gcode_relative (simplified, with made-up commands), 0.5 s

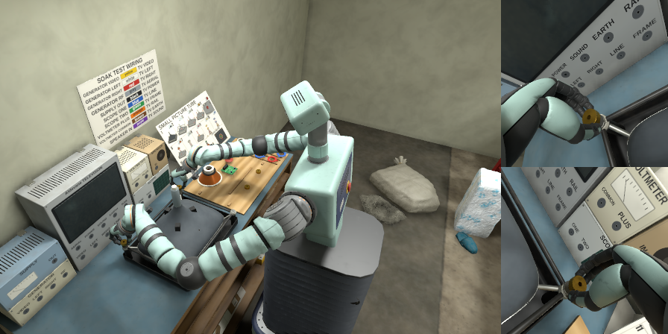R 622 24 885, 3 1 -100, 95 30 3, 19, tips 13 24 104, 20 55 105, 5 55 105. L 639 361 884, -1 -1 -100, -98 -21 1, 19, tips 14 -23 104, 20 -55 105, 5 -55 105. Base. Camera -98 873 1868, 32 -71 -63, -91 -41 0

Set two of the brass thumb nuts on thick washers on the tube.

T1 G91 G1 X-0.3 Y0.5 Z-4.5 A0.0 B0.0 C0.0 S24.0
T1 M100 (thumb) -0.9 -11.1 2.3
T1 M100 (index) 0.6 7.4 1.5
T1 M100 (middle) -0.8 6.3 1.1
T2 G91 G1 X-0.4 Y0.3 Z-3.8 A0.0 B0.0 C0.0 S24.3
T2 M100 (thumb) -1.2 11.8 2.5
T2 M100 (index) 0.7 -7.5 1.3
T2 M100 (middle) 0.2 -7.8 2.0
